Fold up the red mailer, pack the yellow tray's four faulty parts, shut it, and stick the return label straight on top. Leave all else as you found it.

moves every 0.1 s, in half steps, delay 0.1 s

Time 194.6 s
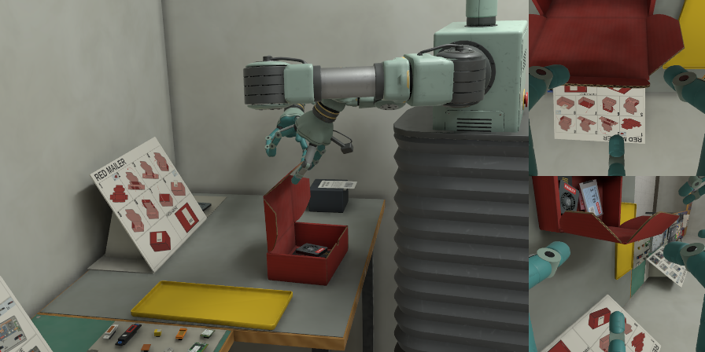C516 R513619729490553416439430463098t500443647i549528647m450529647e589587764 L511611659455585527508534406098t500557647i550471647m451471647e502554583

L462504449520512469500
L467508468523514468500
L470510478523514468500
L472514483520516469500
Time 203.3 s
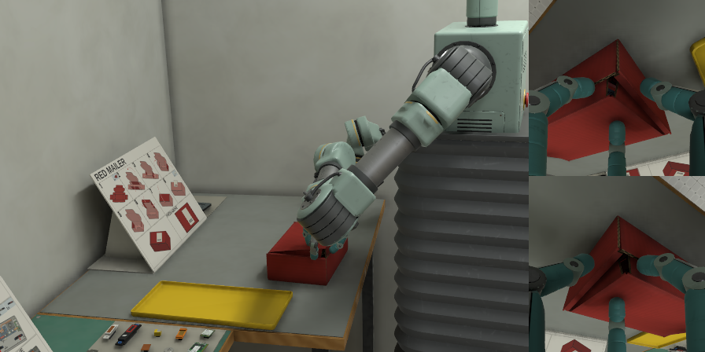C516 R543660697481598494477490403050t500467647i527516646m470517646e606623743 L527660648488598515460509409050t500534646i528484647m471483647e525609570

R500506500513494460500 L503504503466506476500
R500506500508496473500 L501506503477504482500
R503508499 L502506501
hold
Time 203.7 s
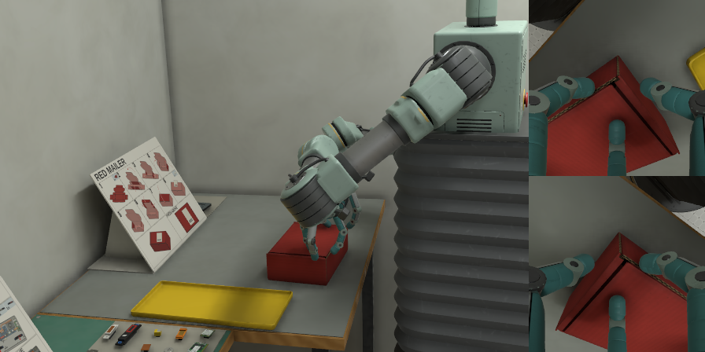C516 R543661697500600500479500402049t500467647i529516646m474516646e595617743 L527661648500600500459500409050t500534646i528484647m472483647e520605578

Rm501499501 Lm499500500
Rm500500501
hold
R500500500m500501501
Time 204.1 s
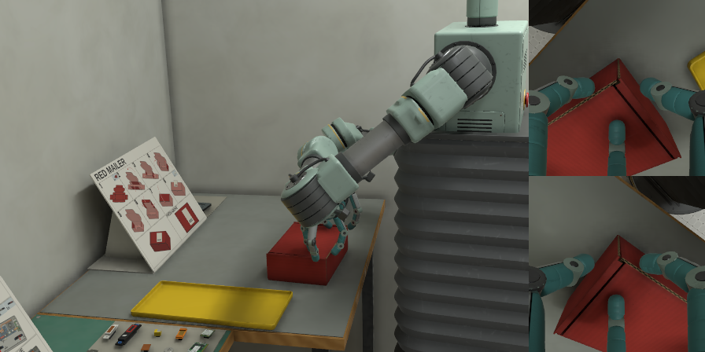C516 R544662697500600500479500402049t500467647i529516646m473515646e595617743 L527661648500600500459500409050t500534646i528484647m471484647e520605578

Rm499502501
hold
Rm498502501
Rm497502501
Rm496503501 L500498500
hold
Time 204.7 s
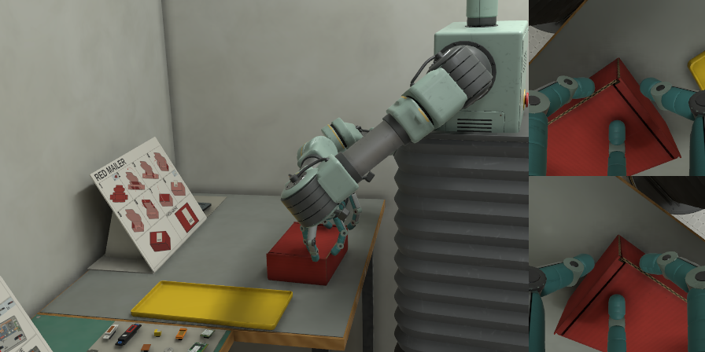C516 R544662697500600500479500402049t500467647i529516646m474515646e595617743 L527661648500600500459500409050t500534646i528484647m471483647e520605578

Rm496503501
Rm495503501
Rm495504501 L503498499
R501490498 L503490499
R501476498m495504502 L503476499
R500458500m498501501 L501458498
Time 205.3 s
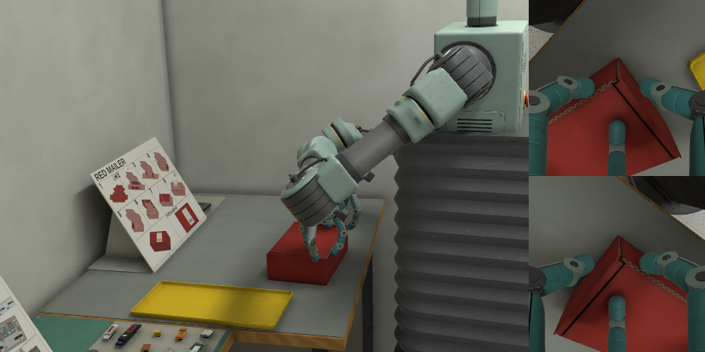C516 R544661697500600500479500402052t500467647i529516646m470518647e594616744 L527661648500600500459500409050t500534646i528484647m471483647e519604578

R502444501m501499500e471464521 L503444499
R503440499m503498499e469460520 L503440499
R503446499 L502446501
R503460499 L503460499
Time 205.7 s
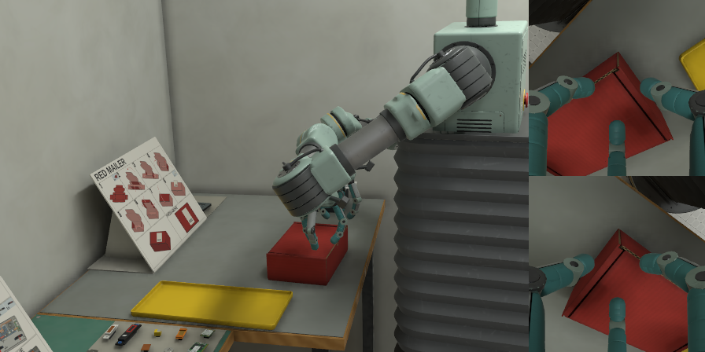C516 R544652697500600500479499402051t500467647i529516646m470518647e589609748 L527651648500600500459500409050t500534646i528484647m471483647e514597579

R503478499 L503478499
Rm500499500
hold
hold
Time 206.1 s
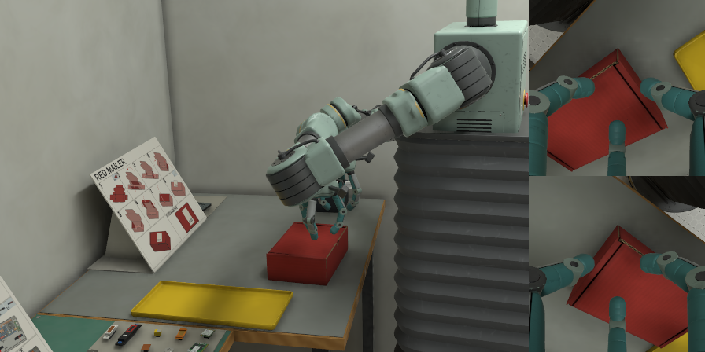C516 R544648697500600499479499402051t500467647i529516646m471517647e587607749 L527648648500600500459500409050t500534646i528484647m471483647e513595579

B499504499
B495514495
B490528490
B486541485
